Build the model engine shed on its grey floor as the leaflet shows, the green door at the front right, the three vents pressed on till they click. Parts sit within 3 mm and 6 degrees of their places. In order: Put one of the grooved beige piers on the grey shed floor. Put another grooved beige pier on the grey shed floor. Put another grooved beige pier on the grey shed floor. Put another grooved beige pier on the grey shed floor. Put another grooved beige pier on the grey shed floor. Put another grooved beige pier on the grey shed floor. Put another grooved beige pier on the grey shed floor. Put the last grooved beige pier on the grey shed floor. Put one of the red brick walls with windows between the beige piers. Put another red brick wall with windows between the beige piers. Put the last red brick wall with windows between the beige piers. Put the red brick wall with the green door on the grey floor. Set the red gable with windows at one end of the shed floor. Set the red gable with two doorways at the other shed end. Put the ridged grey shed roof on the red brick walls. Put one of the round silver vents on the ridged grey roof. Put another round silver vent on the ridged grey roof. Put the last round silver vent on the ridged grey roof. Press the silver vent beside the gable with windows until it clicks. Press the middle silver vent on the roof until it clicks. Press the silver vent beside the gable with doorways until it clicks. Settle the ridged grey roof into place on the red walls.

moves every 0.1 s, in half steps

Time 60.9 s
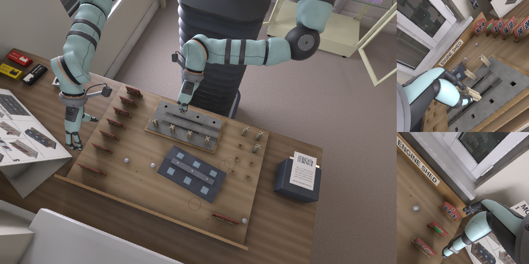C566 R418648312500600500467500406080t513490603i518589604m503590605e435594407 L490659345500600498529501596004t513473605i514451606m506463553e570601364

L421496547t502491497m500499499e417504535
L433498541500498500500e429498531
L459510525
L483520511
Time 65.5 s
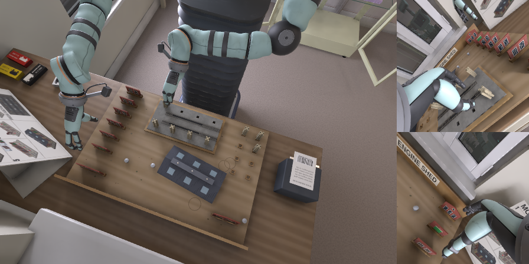C566 R418648312501600500467500406080t513490603i518589604m503590605e435594407 L482658351499600497531503595019t513483604i513439605m506463559e564602367

L595496467m500500503e590496470
L598498466e592486470
L598498466501502498500e593482475
L598498466e591476480
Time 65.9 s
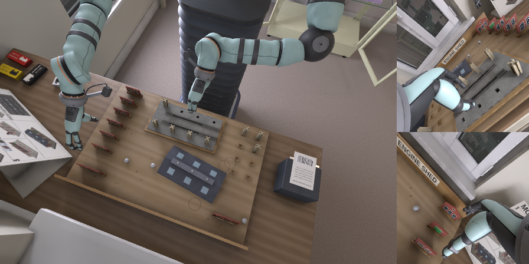C566 R419647312500600500467500406080t513490603i518589604m503590605e435594407 L503658343499600497532503595020t513483604i513438605m505463562e585600361

L598498466e589470484
L598498466e588464488
L597500468e584462493
L595498467502502501500
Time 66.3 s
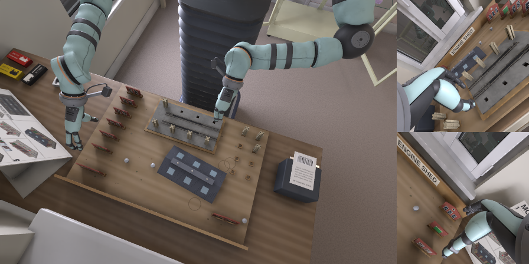C566 R419648312500600500467500406080t513490603i518589604m503590605e435594407 L525658335499600497532503595020t513483604i513438605m506463562e605592359

L596496465
L594498465
L581500472501500498500e554460505
L563502479e537466503
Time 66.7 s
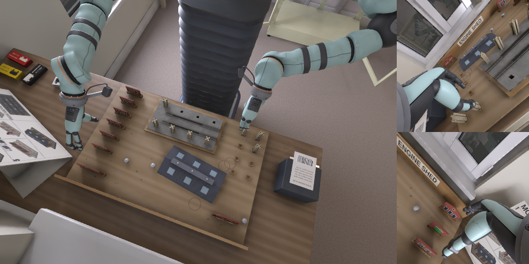C566 R419647312500600500467500406080t513490603i518589604m503590605e435594407 L545658328499600498533502594020t513483604i513438605m506463562e620583360

L536514488
L512526496
L502518501
hold
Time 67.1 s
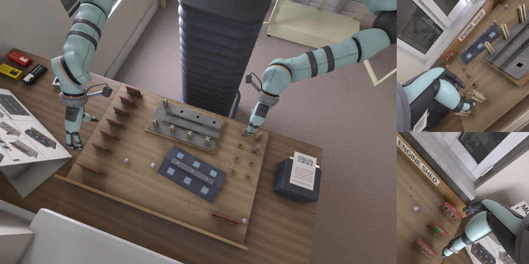C566 R419647312500600500467500406080t513490603i518589604m503590605e435594407 L550662326499600499533502594020t513483604i513438605m506463562e622583361

L499498504
hold
hold
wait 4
L497496501
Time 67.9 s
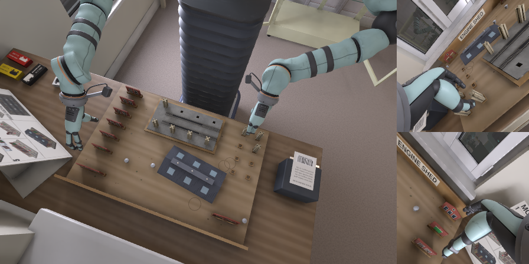C566 R419647312500600500467500406080t513490603i518589604m503590605e435594407 L550662326499600499533502594020t513483604i513438605m506463562e622583361

hold
hold
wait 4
L500510504t500495500i500504500
L500520504
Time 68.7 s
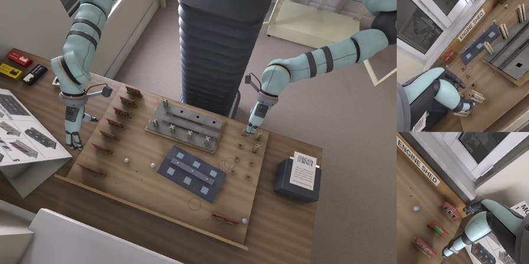C566 R419647312500600500467500406080t513490603i518589604m503590605e435594407 L550664326499600499533502594019t513482604i513439605m506463562e622584361

L501520503i500504500
L499516502t500496500i500504500
L499508502t499496500i500504500
Lt499496500i500504500
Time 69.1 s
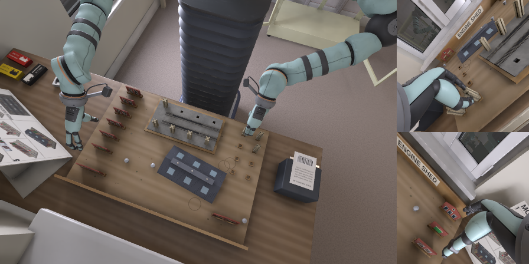C566 R419647312500600500467500406080t513490603i518589604m503590605e435594407 L549667326499600499533502594012t513477604i513443605m506463562e621586362

Lt499496500i500504500
Lt500496500i500504500
Lt500496500i500504500
Lt500496500i500505500
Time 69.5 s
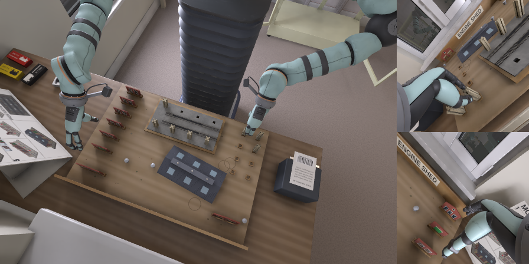C566 R419647312500600500467500406080t513490603i518589604m503590605e435594407 L550668326499600499533502594005t513473605i513448605m506463562e621586362

L499492502t500499499i500502499
L499488502t501495498i501505498m500500499
L501484503t501492497i501507497m500500497
L501482503
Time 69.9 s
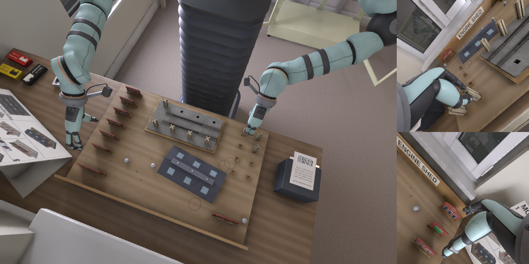C566 R419647312500600500467500406080t513490603i518589604m503590605e435594407 L550666327499600499533501594003t513472604i513449605m506463561e621585362

L500488500m500500497
L500494500m500500497
L499496502
Lm500500497
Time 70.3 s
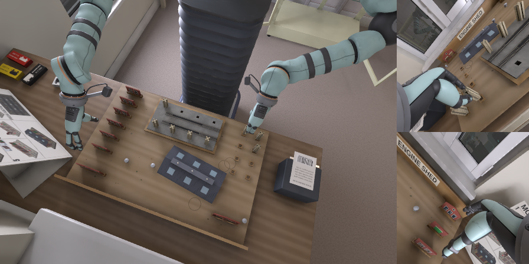C566 R419647312500600500467500406080t513490603i518589604m503590605e435594407 L550665326500600499533502594003t513472604i513449605m506463557e622584362

hold
hold
L489476507m500500498
L472460513e490490486
L443470521498500499500e466510483
